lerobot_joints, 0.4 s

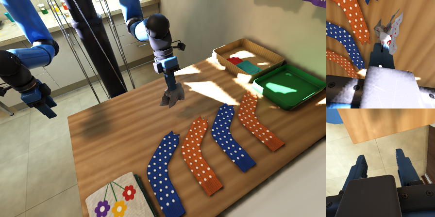R joints 9 -2 117 0 -115 -98, 405 -266 150, 1 0 -100, 100 -2 1, 54. L joints -1 10 105 -2 -96 -84, 559 214 175, 33 3 -94, -94 -9 -33, 2. Torso joints 770. Base. Camera 977 17 601, -60 21 -77, 43 90 -8
{"right_j1.pos": 8.8, "right_j2.pos": -1.9, "right_j3.pos": 117.4, "right_j4.pos": 0.0, "right_j5.pos": -115.1, "right_j6.pos": -97.9, "right_grip.pos": 57, "left_j1.pos": -1.1, "left_j2.pos": 10.5, "left_j3.pos": 104.7, "left_j4.pos": -1.8, "left_j5.pos": -95.9, "left_j6.pos": -83.8, "left_grip.pos": 3, "t1.pos": 770.0, "forward.pos": 0.0, "left.pos": 0.0, "turn_left.pos": 0.0}

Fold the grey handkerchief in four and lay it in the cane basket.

{"right_j1.pos": 8.7, "right_j2.pos": -1.9, "right_j3.pos": 117.4, "right_j4.pos": 0.0, "right_j5.pos": -115.1, "right_j6.pos": -97.9, "right_grip.pos": 57, "left_j1.pos": 2.9, "left_j2.pos": 11.0, "left_j3.pos": 103.7, "left_j4.pos": 0.0, "left_j5.pos": -93.8, "left_j6.pos": -89.8, "left_grip.pos": 4, "t1.pos": 770.0, "forward.pos": 0.0, "left.pos": 0.1, "turn_left.pos": 0.0}
